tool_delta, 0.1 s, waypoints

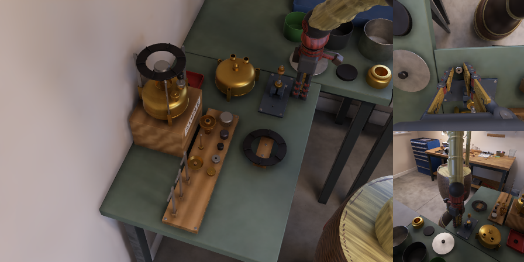R 314 1140 953, 0 100 0, -33 0 -95, 28. Camera 1162, -1 82 57, 100 2 0

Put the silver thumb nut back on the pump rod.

R501500499500500500484
